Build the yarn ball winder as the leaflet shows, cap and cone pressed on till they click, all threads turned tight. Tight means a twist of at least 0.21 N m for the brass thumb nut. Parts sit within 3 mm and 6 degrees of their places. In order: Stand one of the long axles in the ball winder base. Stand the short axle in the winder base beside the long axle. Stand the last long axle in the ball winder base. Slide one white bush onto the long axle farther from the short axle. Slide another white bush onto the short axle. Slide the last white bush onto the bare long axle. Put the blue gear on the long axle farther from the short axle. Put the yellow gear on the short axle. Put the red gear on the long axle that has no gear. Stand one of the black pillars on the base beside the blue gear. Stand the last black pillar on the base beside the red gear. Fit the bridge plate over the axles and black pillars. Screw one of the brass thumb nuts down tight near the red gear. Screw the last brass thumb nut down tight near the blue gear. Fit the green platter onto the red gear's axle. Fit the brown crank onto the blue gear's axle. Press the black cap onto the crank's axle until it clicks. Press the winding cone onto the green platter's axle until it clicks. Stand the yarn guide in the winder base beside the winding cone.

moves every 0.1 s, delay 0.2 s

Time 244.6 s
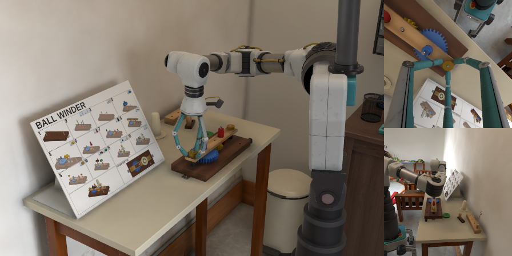C525 R499690627500600500469499405035t500476699i521512699m479512699e547636699

R501499499501424500500
R501499499500423500500
R501499499500423500500e503490505
R501499499500423500500t500500501
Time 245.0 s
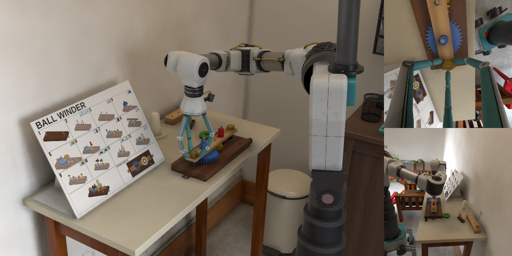C525 R498690628500600500549500413036t500475699i521512699m479512699e547634700

R500499499500423500500
R501499499501423500500
R501498499500423500500
R501498498500423500500
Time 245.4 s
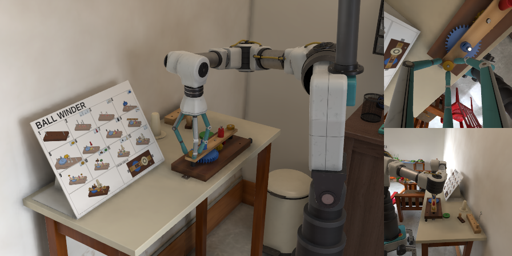C525 R498690628500600500598500482036t500475700i521512699m479512699e547631700

R501499498500423500500
R500499499500424500500
R500499499500424501500
R501499499500423500500e503492504
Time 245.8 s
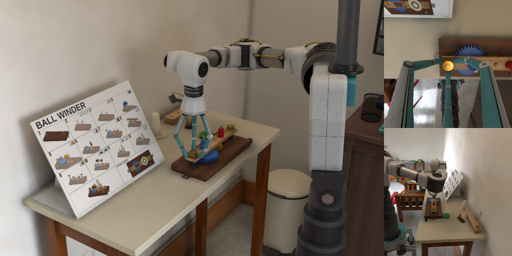C525 R499690627500600500577500564036t500475700i521512699m479512699e547630701

R501499499500423500500
R501499499500423500500
R500499499500423500500
R501499499500423500500
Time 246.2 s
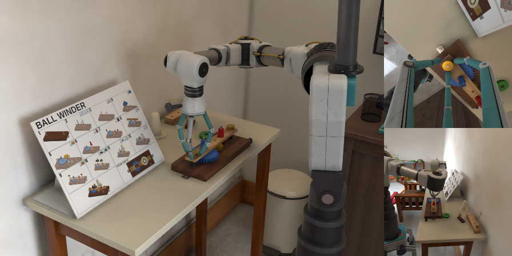C525 R499690628500600500501500600036t500475700i521512699m479512699e547627701

R501499498500423500500
R501499498500423500500
R501499499500423500500
R501499499500423500500t500504500i498499500m502499500e503493503
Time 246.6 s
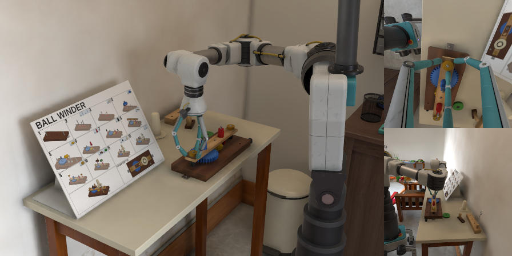C525 R498690628500600500424500565036t500475700i521512699m479512699e547626701

R500499499500423500500t500506500i496498500m504497500
R500498499500427500500t500506500i496498500
R500499499500447500500t500506500i496498500m504498500
Rt500501499i496497500m504498500
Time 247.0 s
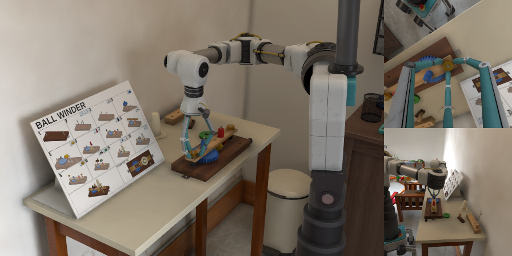C525 R499690627500600500401500483029t500479700i518511699m482510699e547624702

R500499499t500503499i499498500m502499500
Rt500511496i490493496m511494496
Rt500519494i480488492m520489492
Rt500524492i474485489m526486489
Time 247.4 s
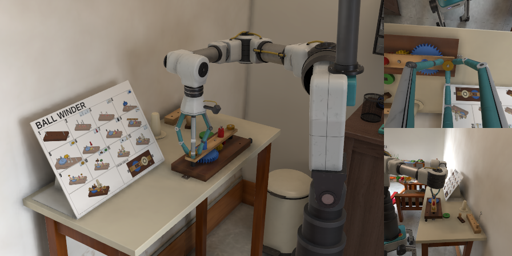C525 R498690628500600499414500450026t500480700i517510700m483509700e547624702

R500498499500512500500i475485489
R500498499500534500500t500522492
R500498498500555500500
R500499498501567500500m523484489
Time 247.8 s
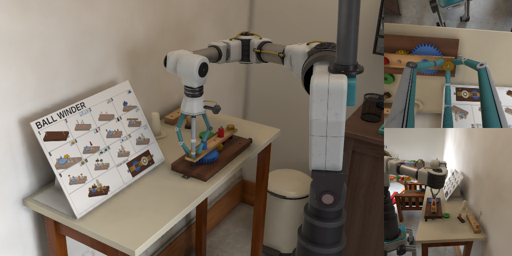C525 R499690628500600499411500455023t500482699i516509699m485509699e547624702

R500499498501571500500i473487488
R500498498500572500500
R500498499500573501500e504502502
R500498499500573501500
